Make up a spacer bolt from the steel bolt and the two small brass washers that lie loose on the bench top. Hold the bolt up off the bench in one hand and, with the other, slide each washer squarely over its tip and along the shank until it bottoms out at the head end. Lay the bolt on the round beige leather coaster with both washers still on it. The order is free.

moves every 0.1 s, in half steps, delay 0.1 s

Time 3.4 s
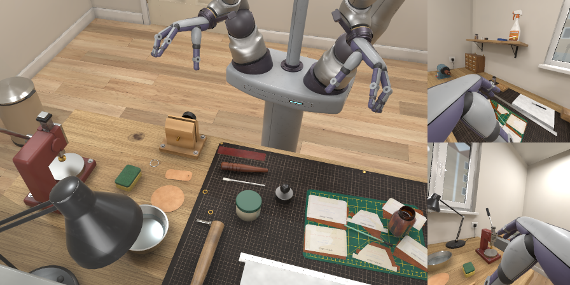C545 R470656495472569433416449483106t516488636i528615637m505616638r482616634 L581649440454570445436517575106t517512636i528385637m505384638r482384634

hold
Rt508504502i500504499m500501500
Rt541529501i502517492m500512499r500505499
Rt563562486i503527485m500527494r498516494
Rt556590463i504538472m500542482r497530486
Rt513597448i503527477m500540477r497530483
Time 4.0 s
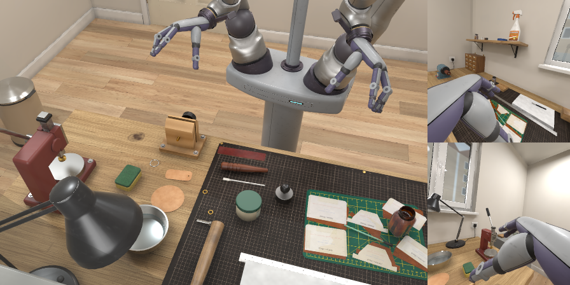C545 R470656495472569433416449483100t556513636i530630630m505628637r482621632 L581649440454570445436517575106t517512636i528385637m506384638r482384634

Rt486569459m500524484r497528478
Rt477536479i501506493m500510490r499512489
Rt487510496i500499500m500502498
Rt495502499i498484512m500493506r501495505
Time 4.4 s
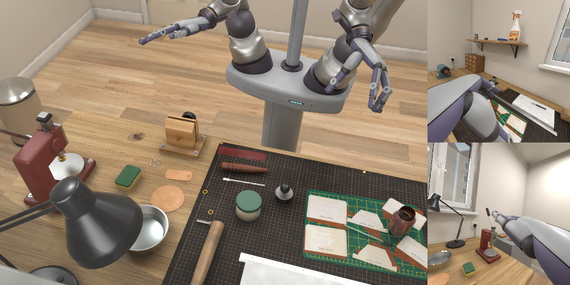C545 R470656495472569433416449483036t570609584i533657607m505666615r478656610 L581649440454570445436517575106t517512636i528385637m505384638r482384634

Rt502497502i496460520m500468518r502480514
Rt504496503i495453515m500447518r504461517
Rt505495504i496462508m500448511r505452512
Ri498479502m500468502r504460503
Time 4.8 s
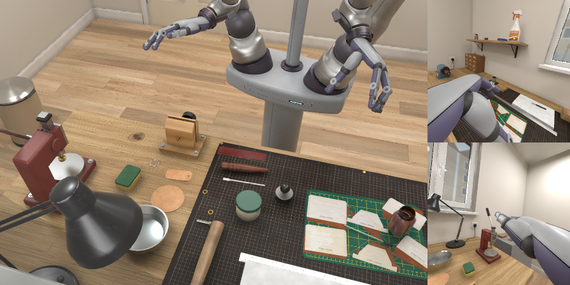C545 R470656495472569433416449483005t567609586i529623626m505638632r480637624 L581649440454570445436517575106t517512636i528385637m506384638r482384634

Rt502498501i499488499m500486499
Rm500494499
hold
Rr500499500 Lm500501500
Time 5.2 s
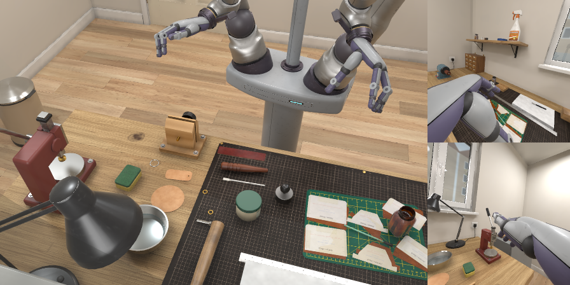C545 R470656495472569433416449483000t571606588i527599626m506605634r484597627 L581649440454570445436517575106t517512636i528385637m506384638r482384634

Lm500519500r501510502
Lm500542495r504541499
Lm500565476r506569479
Li500501500m500560461r505570459
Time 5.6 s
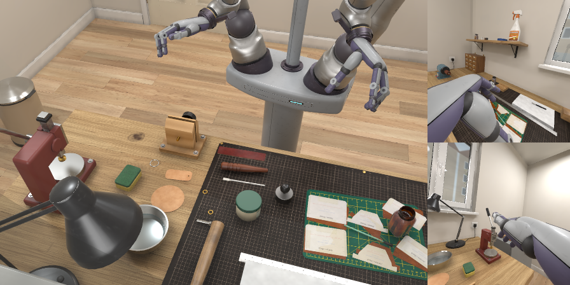C545 R470656495472569433416449483000t571605588i527598626m505603634r484596627 L581649440454570445436517575096t517512636i528385637m505414636r485409636

Lr503543463
hold
Lr500505490
Li500501500r500503491
